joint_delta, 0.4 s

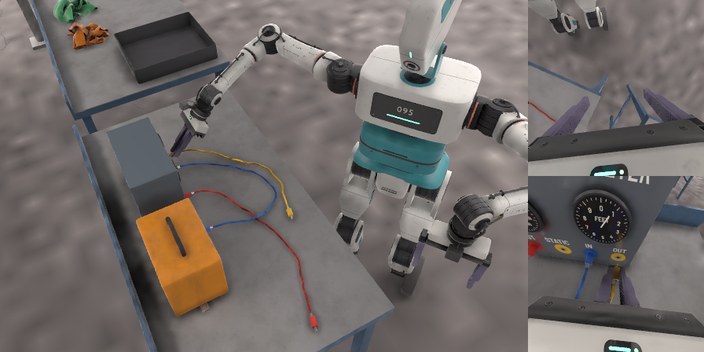R joints 77 108 -95 93 73 -33 -149, 384 -738 925, 56 -37 -75, -56 -83 0, 15. L joints 105 42 -93 85 100 -98 44, 516 242 1041, 0 0 -100, 0 100 0, 128. Torso joints 370. Base. Camera 1212 156 2093, -56 -35 -75, -48 88 -5

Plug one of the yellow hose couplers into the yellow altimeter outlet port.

R499480504472517499482485
